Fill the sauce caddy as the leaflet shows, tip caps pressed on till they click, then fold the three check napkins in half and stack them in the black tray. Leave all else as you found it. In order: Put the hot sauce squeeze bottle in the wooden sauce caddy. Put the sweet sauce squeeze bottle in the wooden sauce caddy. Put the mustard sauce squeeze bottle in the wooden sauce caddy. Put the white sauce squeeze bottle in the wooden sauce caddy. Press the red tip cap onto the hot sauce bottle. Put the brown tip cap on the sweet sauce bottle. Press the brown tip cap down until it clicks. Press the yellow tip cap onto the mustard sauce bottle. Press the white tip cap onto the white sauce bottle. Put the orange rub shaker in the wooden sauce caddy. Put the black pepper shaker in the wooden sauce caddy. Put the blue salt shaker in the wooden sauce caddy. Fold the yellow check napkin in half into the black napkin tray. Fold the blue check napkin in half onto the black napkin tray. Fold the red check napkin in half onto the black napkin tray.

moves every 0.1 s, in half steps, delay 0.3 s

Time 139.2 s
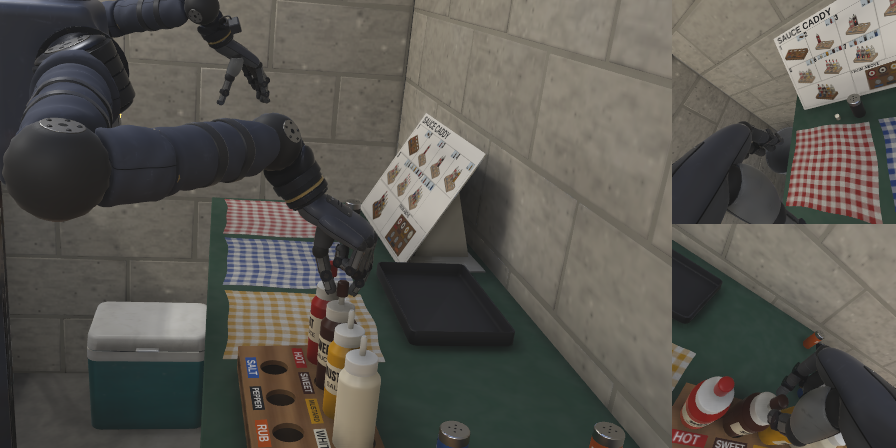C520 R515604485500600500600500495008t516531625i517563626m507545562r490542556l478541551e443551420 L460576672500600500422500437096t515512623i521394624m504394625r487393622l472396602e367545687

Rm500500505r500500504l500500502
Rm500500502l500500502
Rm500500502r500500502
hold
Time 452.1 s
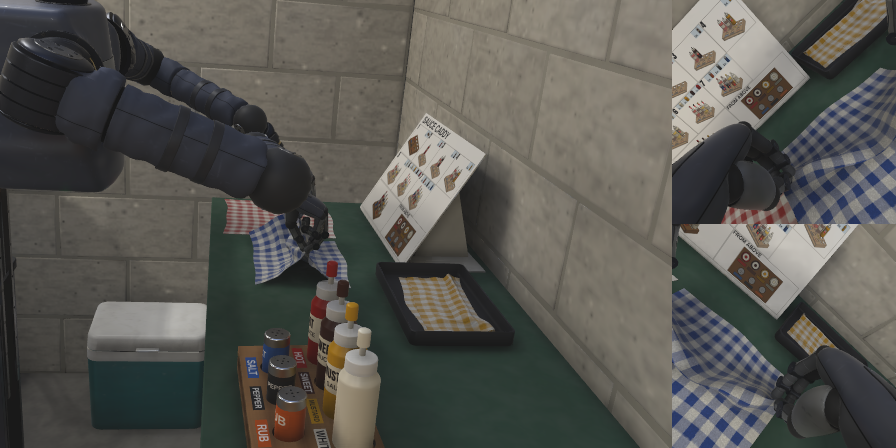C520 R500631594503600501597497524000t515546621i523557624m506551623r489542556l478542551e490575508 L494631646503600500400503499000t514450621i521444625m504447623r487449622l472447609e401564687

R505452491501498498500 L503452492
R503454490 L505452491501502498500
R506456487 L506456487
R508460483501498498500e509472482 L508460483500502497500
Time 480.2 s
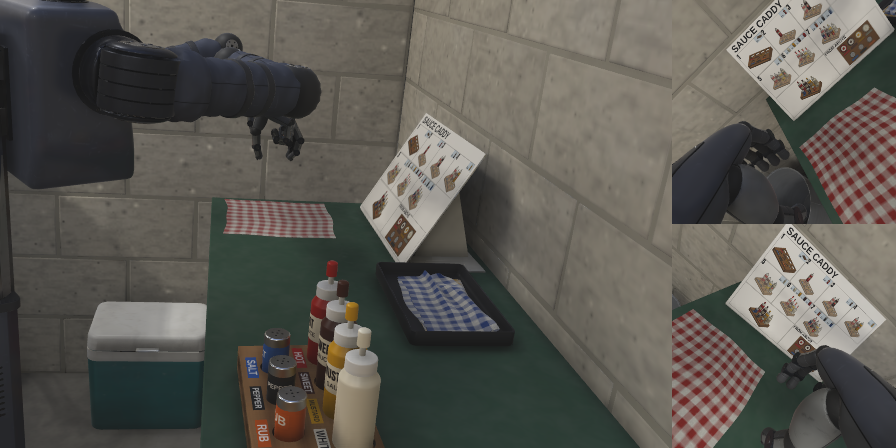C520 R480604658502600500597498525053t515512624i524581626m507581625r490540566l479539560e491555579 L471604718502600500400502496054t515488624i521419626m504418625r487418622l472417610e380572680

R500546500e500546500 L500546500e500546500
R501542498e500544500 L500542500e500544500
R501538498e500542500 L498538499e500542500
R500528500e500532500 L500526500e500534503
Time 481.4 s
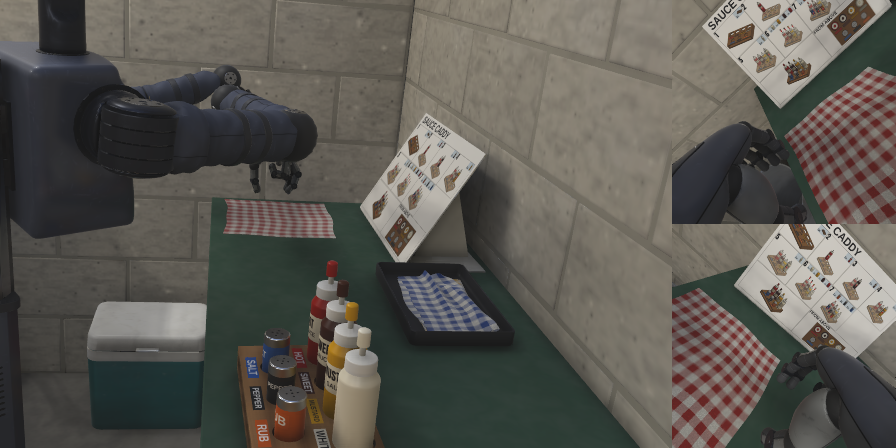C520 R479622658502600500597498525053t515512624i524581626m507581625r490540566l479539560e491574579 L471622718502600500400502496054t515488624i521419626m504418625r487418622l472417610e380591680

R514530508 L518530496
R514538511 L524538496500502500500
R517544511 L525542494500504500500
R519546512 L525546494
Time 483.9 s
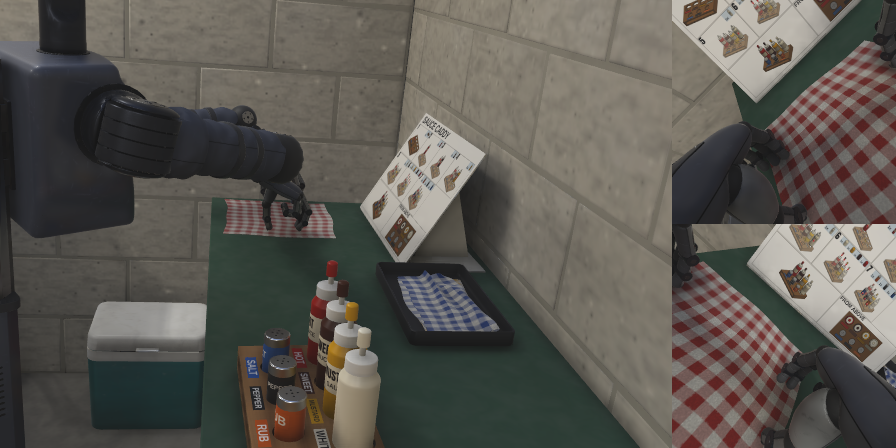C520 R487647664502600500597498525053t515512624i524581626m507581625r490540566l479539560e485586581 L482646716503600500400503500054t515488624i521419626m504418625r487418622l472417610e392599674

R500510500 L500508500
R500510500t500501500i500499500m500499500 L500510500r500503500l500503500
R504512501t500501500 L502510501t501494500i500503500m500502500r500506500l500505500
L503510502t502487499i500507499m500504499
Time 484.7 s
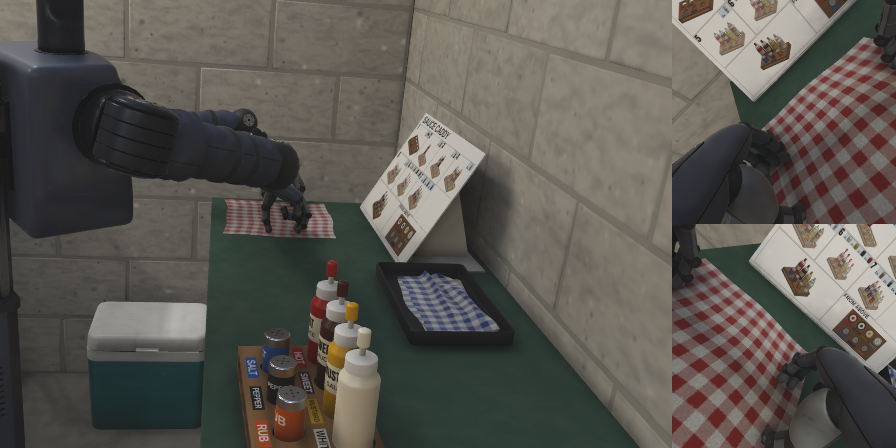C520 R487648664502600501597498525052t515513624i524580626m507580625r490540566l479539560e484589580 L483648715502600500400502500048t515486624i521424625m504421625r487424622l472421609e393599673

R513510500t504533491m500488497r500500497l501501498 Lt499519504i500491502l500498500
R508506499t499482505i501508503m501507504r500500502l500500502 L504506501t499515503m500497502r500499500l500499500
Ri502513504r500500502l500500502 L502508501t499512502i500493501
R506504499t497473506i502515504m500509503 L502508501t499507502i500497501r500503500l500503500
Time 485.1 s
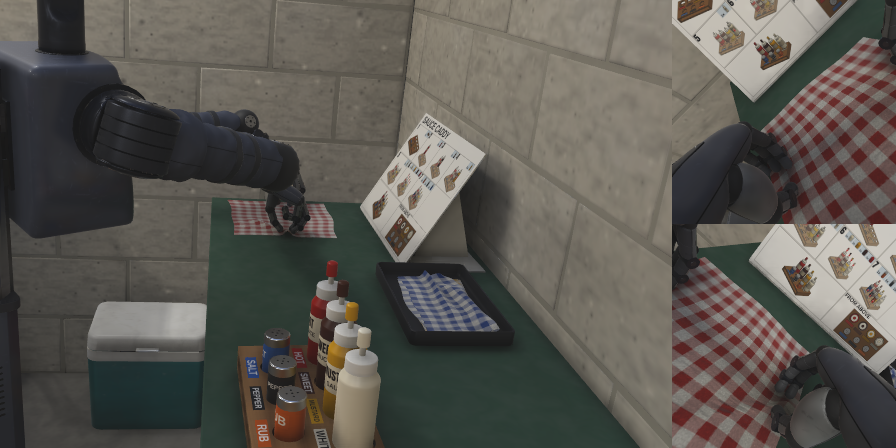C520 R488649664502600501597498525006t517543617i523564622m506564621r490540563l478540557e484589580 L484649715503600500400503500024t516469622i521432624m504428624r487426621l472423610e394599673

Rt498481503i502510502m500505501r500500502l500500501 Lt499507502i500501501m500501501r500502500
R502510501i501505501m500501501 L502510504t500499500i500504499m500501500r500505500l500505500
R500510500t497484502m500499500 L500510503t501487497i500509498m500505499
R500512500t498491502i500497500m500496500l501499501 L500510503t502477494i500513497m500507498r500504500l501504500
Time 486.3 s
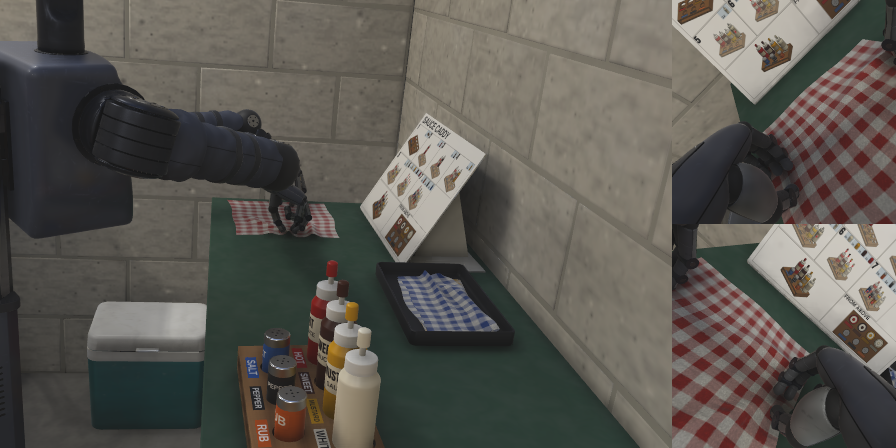C520 R489649665502600501597498525010t516538621i523562623m506564623r490540563l479539557e485589580 L485648715503600500400503500019t516468623i521433625m504433625r487431622l473428610e397598672

Rt498485502i500503500 Lt499509501i500501500m500495501
Rt498485502i500499500 Lt499509501
Rt499486502 Lt499509501
Rm500499500
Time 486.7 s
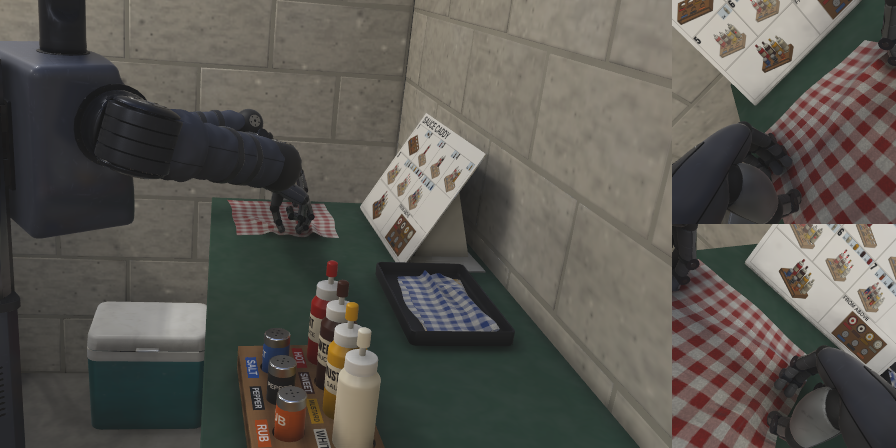C520 R490648665502600501597498525026t516529624i524571626m506569625r490540566l479539559e485589580 L486648715503600500400503500027t515473624i521430626m504432626r487430622l473428610e397598672

Rt499487501m500499500 Lm500497500
Lt499508501
Lm500498500
Rt499488501
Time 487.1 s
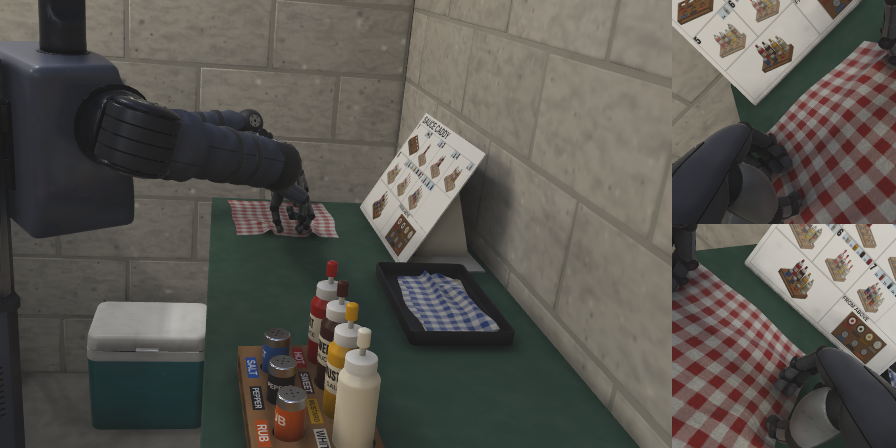C520 R491648665502600501597498524029t515525624i524569625m506570625r490540566l479539560e485589580 L486648715503600500400503500030t515475624i521430626m504430626r487430622l473428610e397598672

Lt500508501m500501500
hold
Rt499489501 Lm500501500
Lm500502500
Rt499490501 Lt500508502
L496504502
R493502499 L493500502
R493494499t499487501i500503500m500503500 L489496504t500510501i500497500m500497500r500497500l500497500
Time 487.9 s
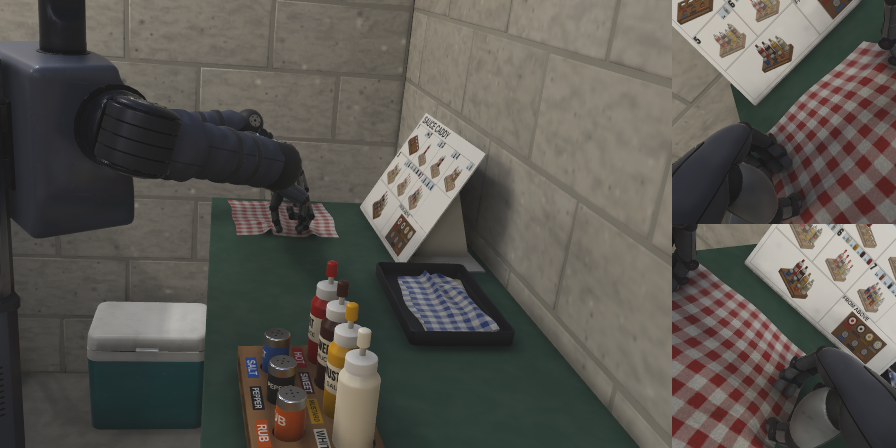C520 R490648665502600501597498524031t515523624i524569625m506569625r490540566l479539560e485589580 L486648715502600500400502500031t515476624i521430626m504430626r487430622l473428610e397598672

R494488501t499488501 L490490503t500508500
R494482501t500492500i500506500m500506500 L494484501t500506499i500496500m500496500r500496500l500496500
R493484499t501502499i500506500m500506500 L494484498t500501499i500495500m500494500r500494500l500494500
R491490498t501503499i500506500m500507500 L492488497t500498499l500496500
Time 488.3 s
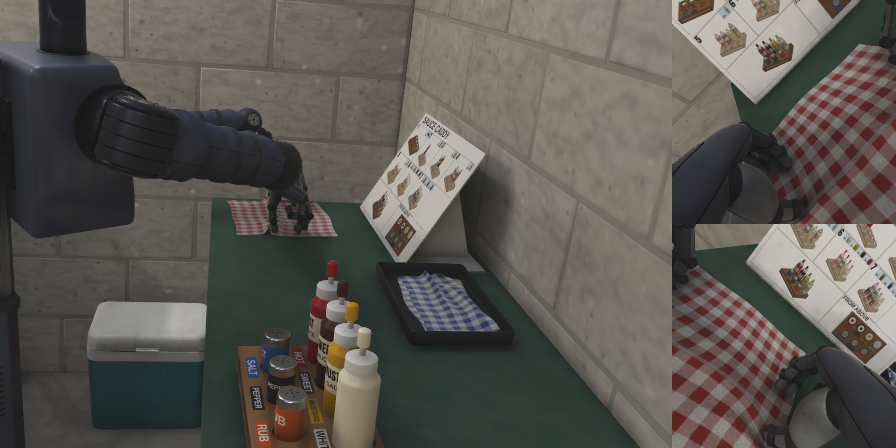C520 R490648665502600500597498525042t514514625i524571625m506571625r490540566l479539560e485589580 L485648716502600500400502500040t515484626i521429626m504429626r487429622l473426610e396598673

R488498499t501502499i500506500m500506500 L488496499t500501499i500493500m500493500r500493500l500493500
R488502499 L488502499
R491506498 L493504499
L498504499
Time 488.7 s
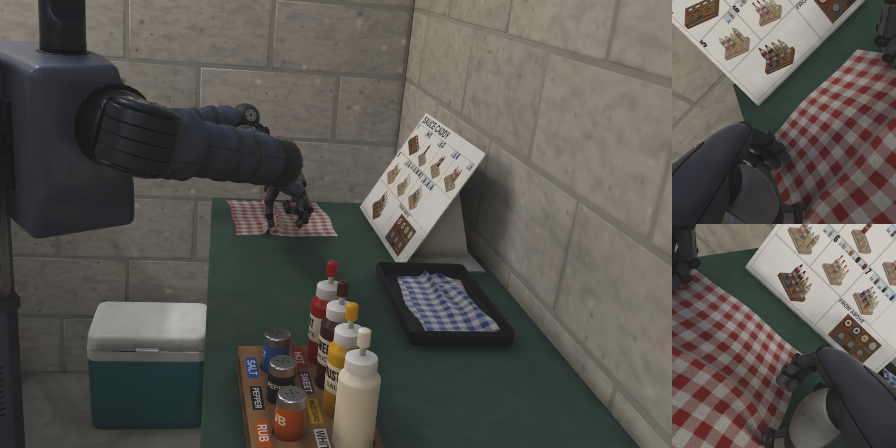C520 R488645665502600501597498525050t515513625i524578625m506578626r490540566l479539560e485587580 L483645716502600500400502500047t515485625i521423626m504423626r487423622l472421610e394598674

hold
R500500500
hold
hold
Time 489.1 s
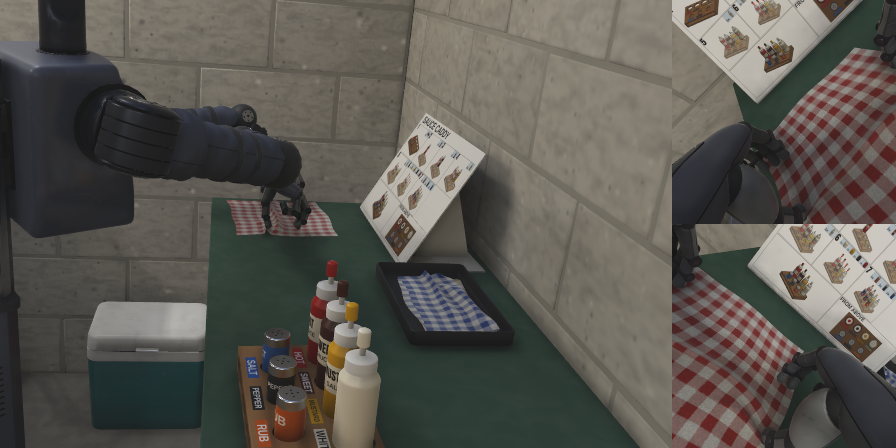C520 R487646664502600501597498525053t515513624i524581626m506581626r490540566l479539560e485588580 L482646716502600500400502500054t515488624i521419626m504419626r487419622l472416610e392598674

hold
R503492500 L501490498
R506484499t500496500i500503500m500503500 L504482498t500503500i500497500m500497500r500497500l500497500
R503478500498500499500 L500476500
R499478502i500503500m500503500 L493478499t500503500i500497500m500497500r500497500
R493482502500498500500t500496500i500504500m500504500 L487482500500502500500t500504500i500496500m500496500r500496500l500497499
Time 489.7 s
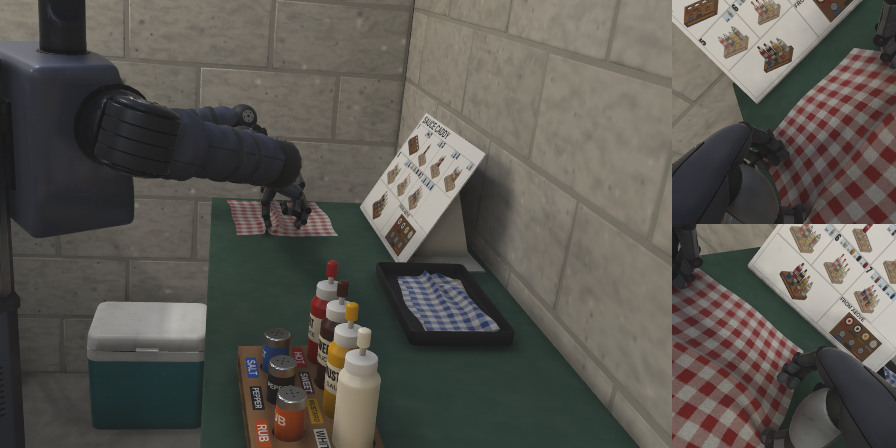C520 R487645664502600501597498525053t515513624i524581626m506581626r490540566l479539560e485588580 L482645715502600500400502500054t515488624i521419626m504419626r487419622l472416610e392598674

R490490503 L483490499
R488498503t500495500i500505500m500505500 L481498498t500505500i500495500m500495500r500495500l500495499
R486502502i500503500 L480504497l500497499
R486510499t500495500i500504500m500505500 L481510498t500505500i500496500m500495500r500495500l500496499
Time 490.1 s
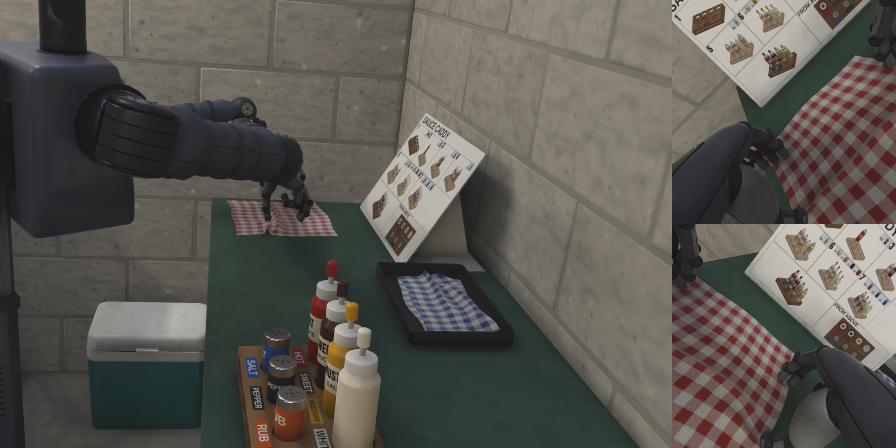C520 R487641665502600500597498525061t515509624i524585626m507585626r490540566l479539560e485586581 L481641715502600500400502500061t515491624i521415626m504415626r487415622l472412609e390597675

R488516499i500503500 L484516498i500497500
R494522498 L490522500
R498524499 L496526499
R501524498 L501524498
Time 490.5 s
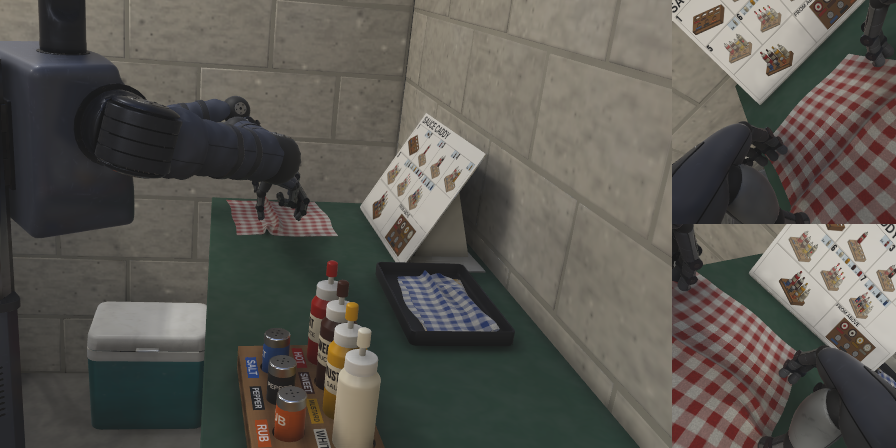C520 R484641665502600500597498526072t515503624i524590626m507590626r490540566l479539560e484586581 L477641715502600500400502501072t515497624i521410626m504410626r487409622l472407608e386599676

R501522498 L501520498
R500516500 L500516500
R497512500 L500512500
R498508499 L500508500
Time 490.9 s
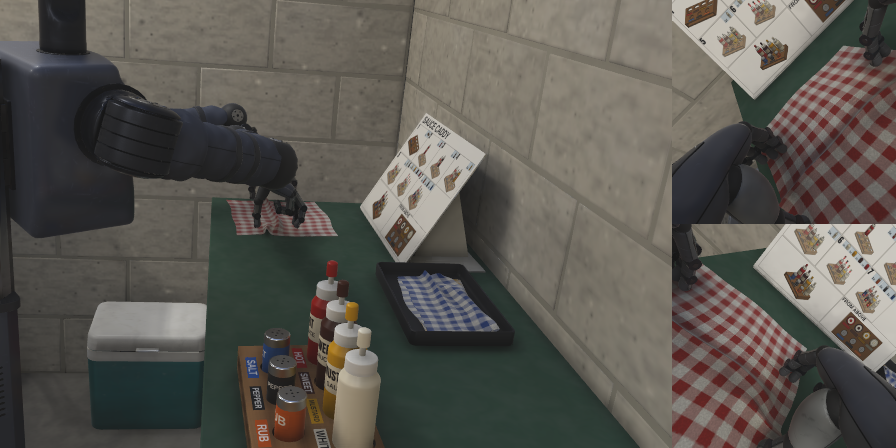C520 R483646665502600500597498526076t515501624i524592626m507592626r490540566l479539560e483589581 L476646715502600500400502501076t515499624i521408626m504407626r487407622l472406607e385601675

R498508499t500497500i500503500m500502500e500498500 L498508499t500503500i500497500m500498500r500497500l500498499
Rt500496500e500498500 L497508500t501503500
R496508499t500494500i500503500m500503500 L494508501499502502500t501505500i500496500m500496500r500496500l500497499
R493508499499500502500t500492500i500503500m500504500 L492508501t502507500
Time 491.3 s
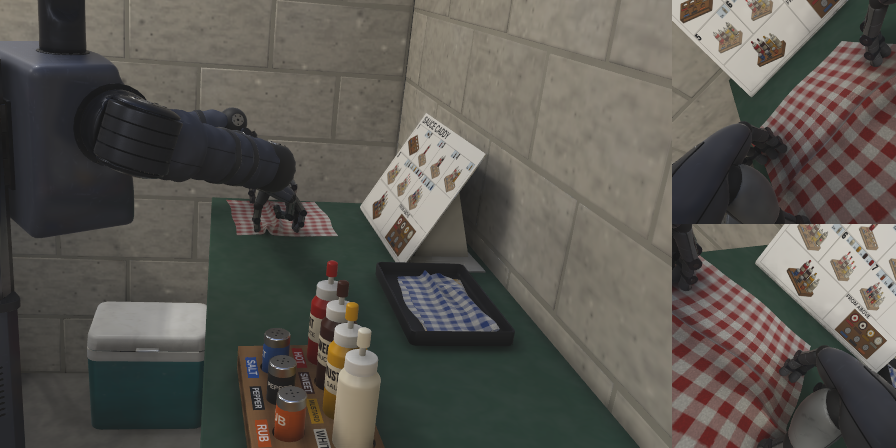C520 R483648665502600500597498526075t515502624i524592626m507592626r490540566l479539560e482590581 L476648715502600500400502501076t514499624i521408626m504407626r487407622l472406607e385601675

R491508498t500490500i500503500 L490508500t502509500i500497500m500496500r500497500l500498499
R488508499t500487498i500504500m500504500 L490508500t502511499i500497500m500496500r500497500l500497499
R486510499t500484497i500504500m500505500 L489508501500498500500t502511498i500496500m500495500r500495500l500496498
R487508500t500484496i500504500 L489506501t502511497i500497500m500494500l500496498
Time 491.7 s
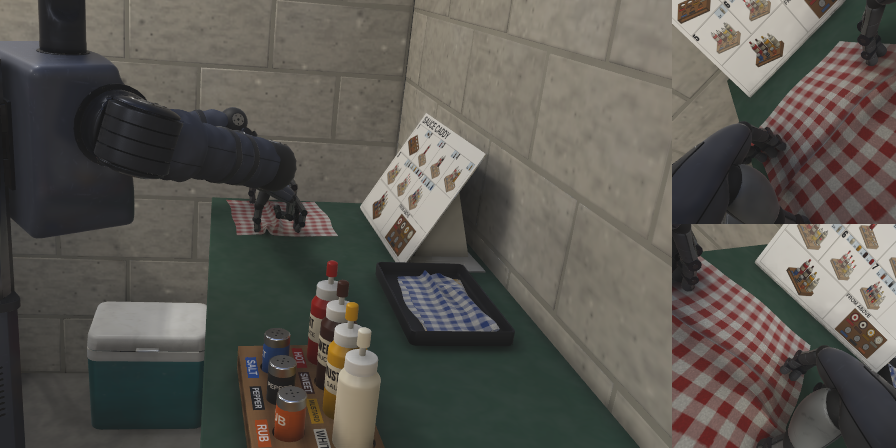C520 R483648665501600500597499525079t515502625i524596626m507596626r490540566l479539560e482590581 L476648715502600500400502502081t514499625i521403626m504404626r487403622l472403606e385601675

R487508500t501486495i500504499m500505500 L489506501t501510496i500497499m500493499r501495500l500496498
R493506499m500503500 L493506499499500502500t501508497
R494504501t500501500i500503499m501504500 L496506499t500504499i500496499m500495500r500496500l500497498
R496504499t499505502 L497504500t499498501i500495498
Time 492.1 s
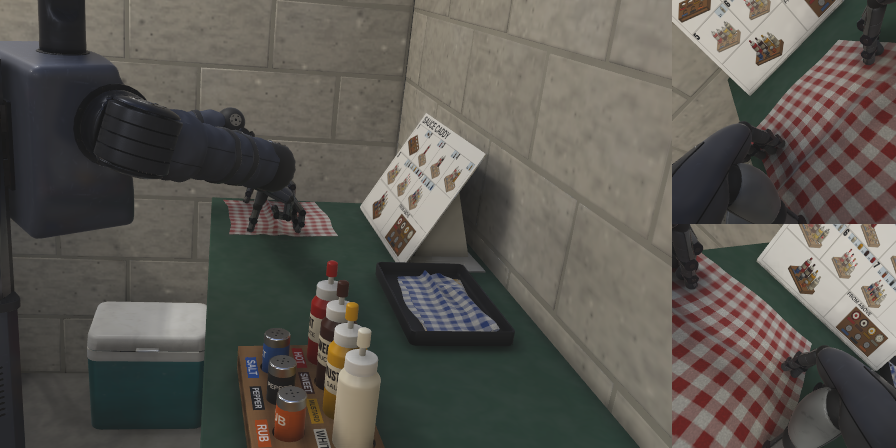C520 R481649664501600500597499525096t515489623i524602625m506602625r490540566l479539560e482590582 L474648714502600500400502501096t516510624i521398626m504398625r487398622l472399604e383602675

R496504499 L496504499t499495502i500494498r500499500l500499499
Li500496499
Rt500502501
Rt500502501m502499501 Li499500500m501500500
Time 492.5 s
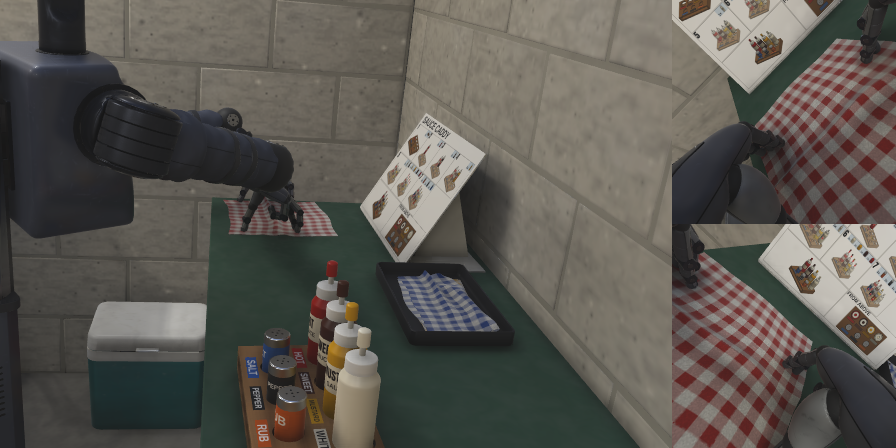C520 R480649664502600500597498525096t515485622i524606624m505608625r490540566l479539560e481590582 L473649715502600500400502501096t516517621i521397625m504393625r487393622l472397603e382602675

Rm502498501 Lt499498501i500501500
Rt500502501 Li500501500m501501500
Rm501498501 Lt499497501
R499498502m501497500 L502496501m501502501
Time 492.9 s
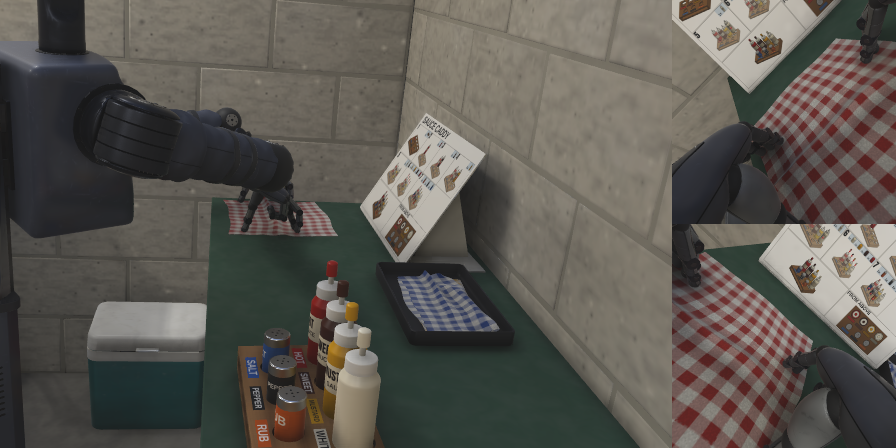C520 R479649664501600500597499525096t515487623i524606624m506609625r490540566l479539560e481590582 L472649714502600500400502501096t516514623i521393624m504391625r488393622l473399604e381602675

R499490502t499504501i499497501m501495500 L500490500t500496501i500502501m501505500r500503500l499499499
R502482501t500508502i499494502m500496500r500500499l500500499 L502482501t500497501m500505500
R504476498t500515504i499490503m499493501r500500497l500500498 L503476500t500497501i500505501m499504500r500503500l499500500
R506478499t500502501i500497500m499497500r500501500l501500500 L504476498t500495501i500505501m499500500r500507500l500502501
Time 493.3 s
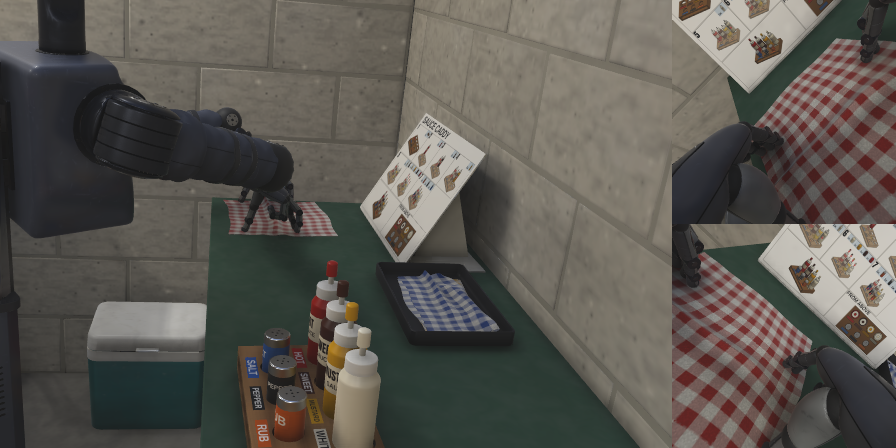C520 R479649664501600500597499525096t515488623i524606624m507607626r490540566l479539560e481590582 L472648714501600500400501501096t515512623i521395624m504392625r488393622l473399604e381602675

R507482501t500504501m500498500 L506482499501500498500t500489502i500506501m500501500r500505500l500501500
R509490502t500514502i500496501m500493500r500501499l500500499 L507490501t500497500i500501500m500501500
R509496502t500499499i501503499m500496500r500500501l500500501 L507496501t500490502i500507501m500505501r500503500l499500500
R507500501501500498500t500495498i501504498m500496499l500500501 L507500501t500502499i500502499m500504500
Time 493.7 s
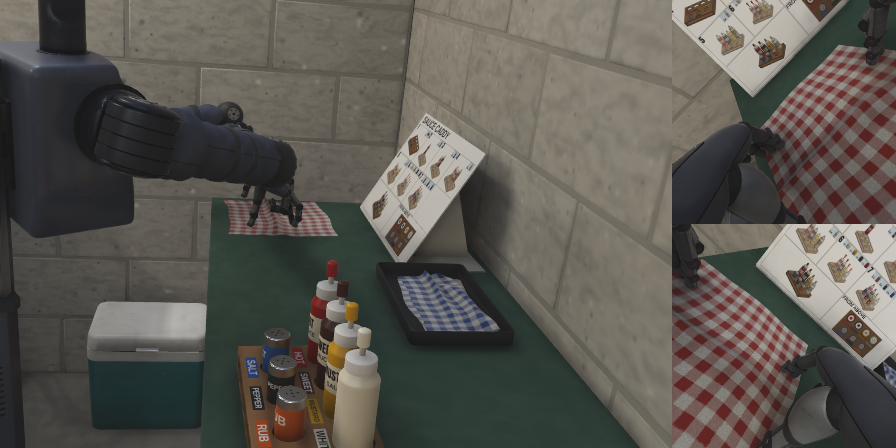C520 R480644664501600500597499526085t515499626i523597627m506600626r490540564l479539558e483588582 L473644714501600500400501501094t515507625i521400625m504397625r488398622l472402606e382601676

R507500501i500501498m500497500 L507500501t500500499i500503500m500505500r500504500l499501500
R507500501t500499499i500497498m500497500 L507500501t500503498i500502499m500504499r500504500
R509500502t500503499m500495500 L507500501t500499499i500504500m500505500r500504500l500502501
R509500502i500500499 L507500501t500497500i500504500m500505500r500504500
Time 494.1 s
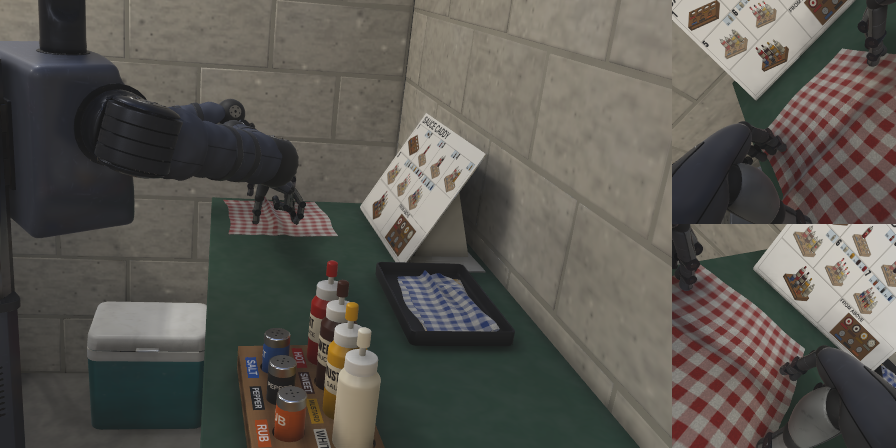C520 R482643665502600500597498526080t515500626i524595627m506595626r490541566l479539559e483588582 L474643715502600500400502501080t515498626i521406626m504401626r488403622l472406607e383600676

R508500499498500499500t500504500i500496500m500495500 L506500499500500497500t500495500i500505500m500506500r500504500l500501500
R508500499t500506500 L506500499t500495500m500505500r500504500
R507500501t500506500i500496500m500495500 L507500501t500496500i500505500m500505500r500504500l500504500
R509500502t500505500i500496500 L507498501t500496500i500504500m500505500r500505500
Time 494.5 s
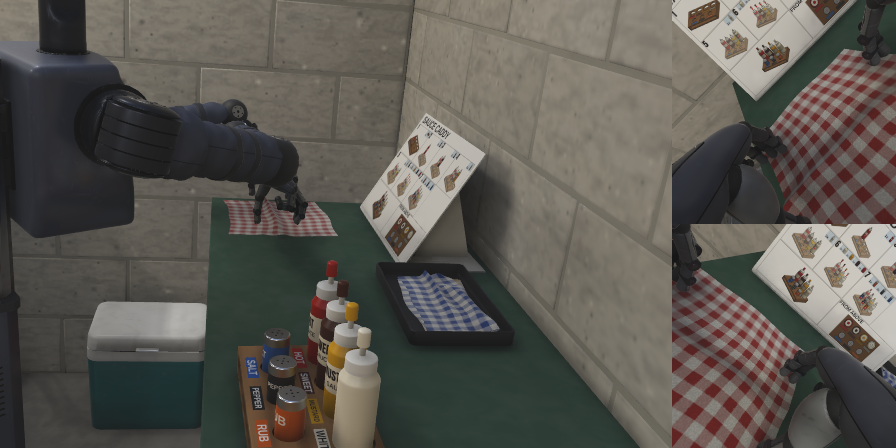C520 R483643665502600500597498526076t515500624i523592625m506590625r490541566l479539560e484587581 L476643715502600500400502501076t515499624i521409625m504407625r488408622l473409609e385600676

R509500502t500505500i500496500m500495500 L507500501t500495500i500505500m500505500r500505500l500505500
R507500501501500498500t500505500i500496500 L507500501i500504500m500505500r500505500l500503500
R507500501t500505500i500496500m500496500 L508500499t500496500i500504500m500505500r500505500l500503500
R508502499t500505500i500496500m500497500 L506502499t500496500m500504500l500502500
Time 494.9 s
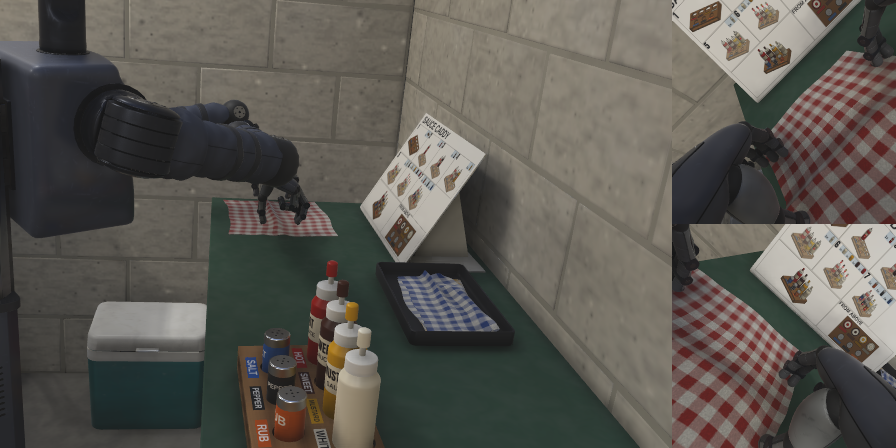C520 R485643665502600500597498526065t515507624i523587626m506585625r490541566l479539560e484587581 L477643715503600500400503501065t515494624i521415625m504413625r488414622l473414609e386600675

R508506499t500501500i500499500m500499500 L506504499t500499500i500501500m500500501
Rt500510500i500495500m500495499r500500498l500500499e502494501 L504504501t500490499i500506499m500502499
R502502501t500501500i500498500m500499500r500499500l501500500 Lt500498500i500501500m500501500
Rt500507499i500496499m500496499r500500499l500500499 Lt500493500i500503500m500503500
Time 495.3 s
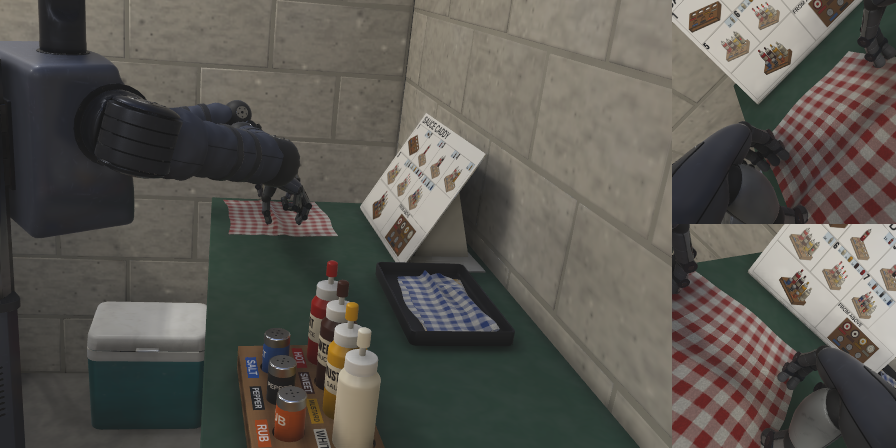C520 R487643666503600500597497526054t515513624i523582626m506580625r490541566l479539560e484587581 L479643715503600500400503501054t515489624i521420625m504419625r488420622l473418609e388599675

Rt500497500i501500500m500502500r500500501l500500501 Lt500502500i500497500m500500501
Rt500497500i500501500 Lt500502500i500498500
Lm500499500
R503500500t500495500i500503500m500503500 L503500500t500499500i500501500m500502499r500502500l500502500
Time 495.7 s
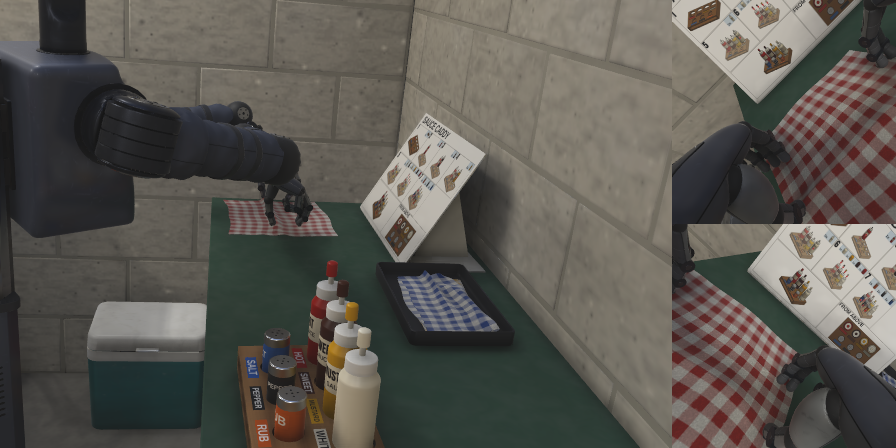C520 R488644666503600500597497526044t515519624i523578625m506577625r490540566l479539559e484587581 L479644715503600500400503501045t515482624i521423625m504421625r488420622l473418609e388599675

R507502501 L506502499t500499500
R509506502 L508506499m500502500
R504510501t500499500 L506510499
R500514500 L502512501
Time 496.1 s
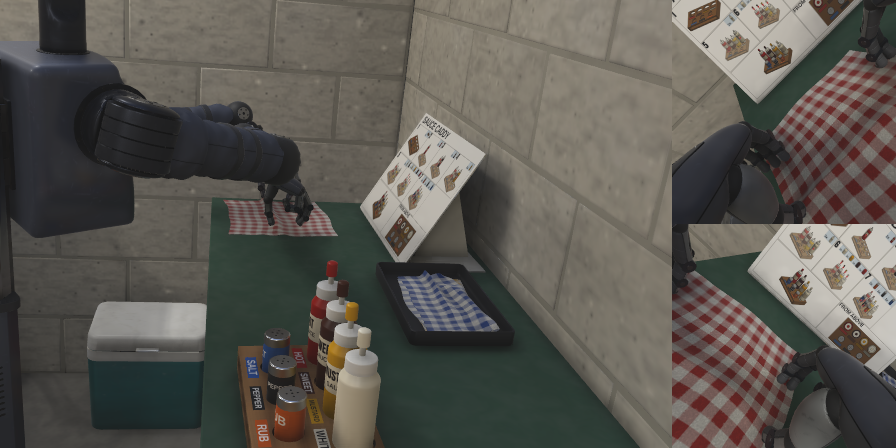C520 R488644666503600500597497526052t515513624i524581625m506580625r490540566l479539560e484587581 L480644715503600500400503501048t515484624i521422625m504422625r488421622l473419609e389599675

R500514500 L499514502
R500514500 L498514499
R500512500 L498512499
R500510500 L500510500
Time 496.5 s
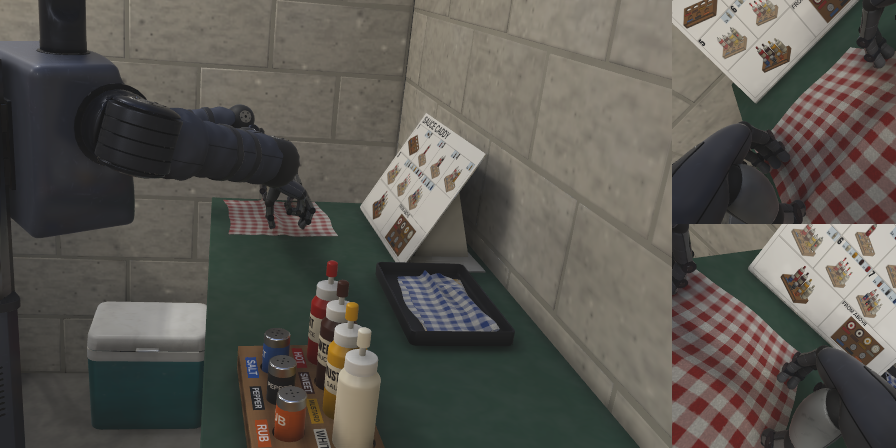C520 R489647666503600500597497526055t515512624i524582625m506581625r490540566l479539560e484587581 L481646715503600500400503501046t515484624i521422625m504423625r488422622l473420609e390600674

R498510499 L500510500
R498512499 L500512500
R500512500
L502512501
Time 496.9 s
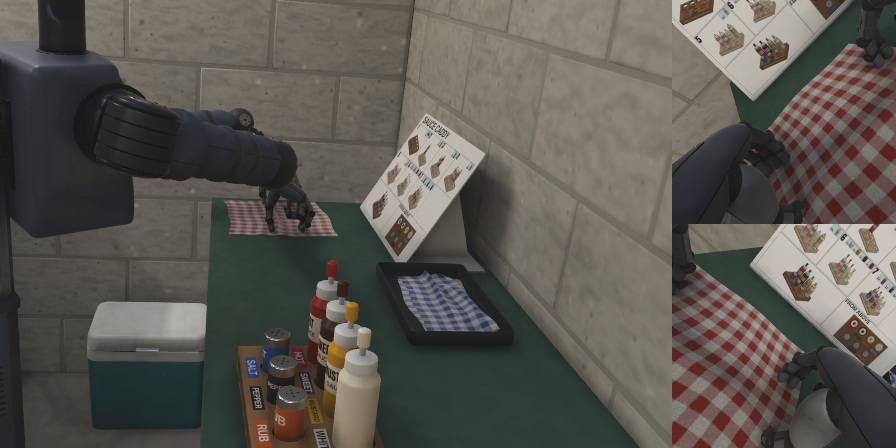C520 R489648666503600500597497526055t515512624i524582625m506581625r490540566l479539560e483589581 L481648715503600500400503501046t515484624i521422625m504423625r488422622l473420609e390600674

Rt500499501
hold
R503512500t500503500i500499500m500499500l500500499
R506512499t501508500i500496500m500497500r500500498l500500498 Lt500499501
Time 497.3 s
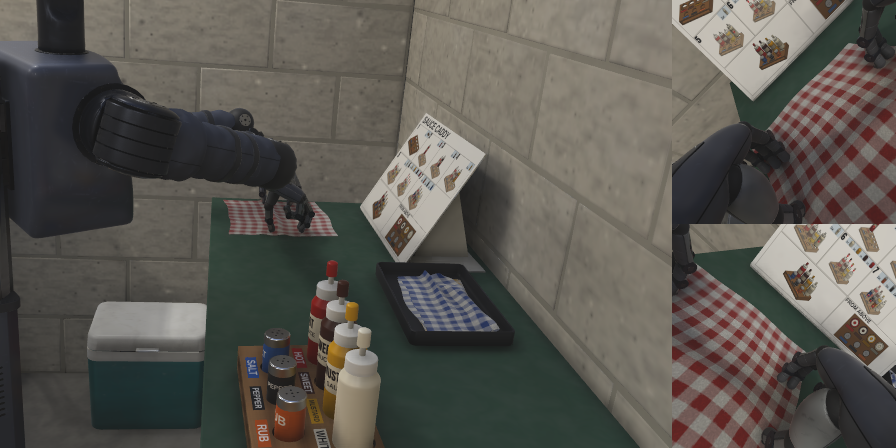C520 R489648666502600501597498526054t515513624i524582625m506581625r490540566l479539560e483589581 L481648715503600500400503501047t515484624i521422625m504423625r488422622l473420609e391600673

R507512501t501517498i499492499m500492499r500500497l501500497 L502512501t500498500i500501500m500501500r500506500l500506500
R512512501t502529494i499486498m500487497r500500497 L504512501t501490499i500505500m500503500
Rt503531493i499487498m500488497r500500497l501501497 L506512502t502480496i500510499m500506499
R514512501t500496501i501503501m500503502r500500502l500500502 L509512502t503468491i500516497m500509498r500503500l500502500
R509508502t499484504i501506502m500505503r500500502l500500502 L510512500500502497500i500513497m500508498r499503500l500503500
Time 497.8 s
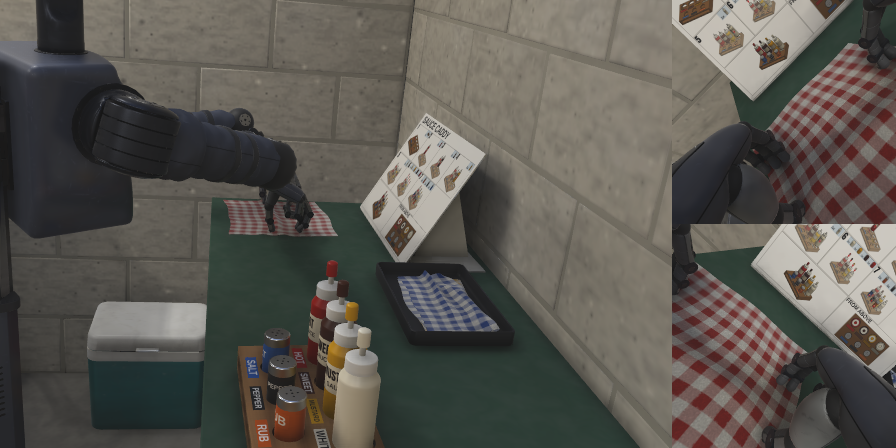C520 R488648666502600500596498526044t515516624i523575625m506576624r490540564l479539558e483589581 L480648715503600500400503501045t515483624i521423625m504424625r488425622l473423609e391600673

R507506501i501509502l500499502 L508508499t499509502i500495501m500499501r499499500l500499500
Rt498484503i501507501m500503501r500500501l500500501 Lt498523507i500489503m500495503r500498500
Rt497483503l500500501 Lt498520506i500486503m500492503l500498500
Rt497482502i500499500 Lt499512503i501490502m500494502
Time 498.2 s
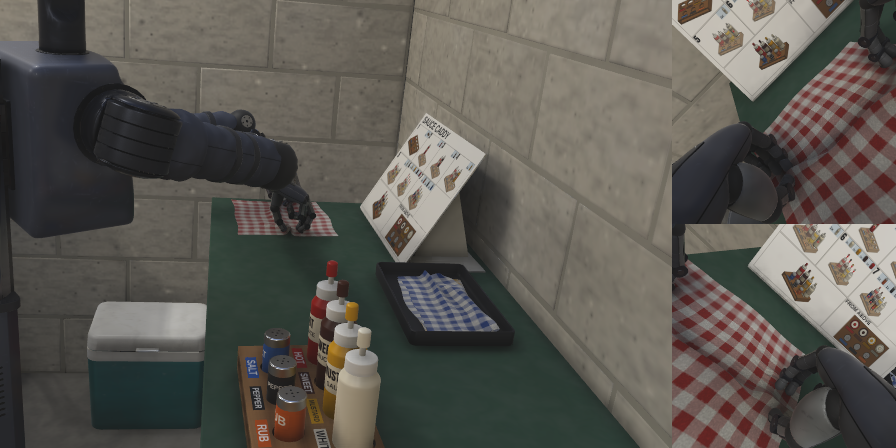C520 R491649666503600501597497526025t517532622i523571625m506572625r490540565l479539558e483589581 L482649715503600500400503501004t517455617i521438623m504433623r487430622l472427609e392600673

Rt496480502 Lt499512502i500498500
Rt496479502m500499500 Lt499513502i500503500
R493512499t495479502 Lt499513501
Rt495479501 L493512502t500514502
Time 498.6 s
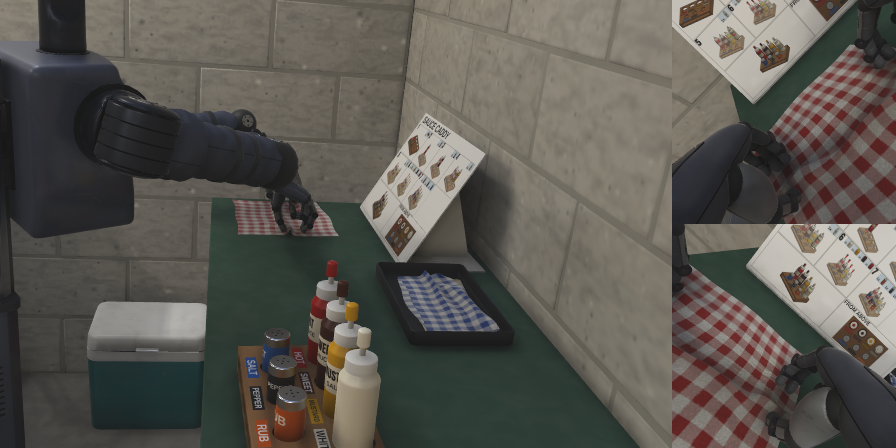C520 R492648666503600501597497525032t517528623i524575625m506575625r490540566l479539559e483589581 L483648715504600500400504502031t515472623i521424626m504427626r488427622l472425609e392600673

Rt495479501 Lt500514502
Rt495478500 Lt500514502m500500499
L492512504t500514501m500502499
Rt496479500 Lt500514501
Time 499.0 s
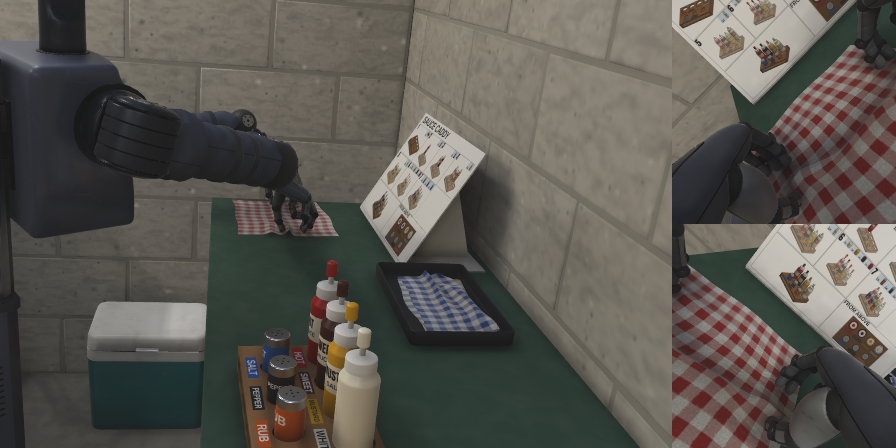C520 R492648666503600501597497525035t516524624i524574625m506574625r490540566l479539559e483589581 L483648715504600500400504502033t515475624i521427626m504426626r488427622l472425609e393600673

hold
Lt500513501
L495512503
R493512499t498491501i500497500m500498500 Lt500505501i500503500m500503500r500502500l500502500
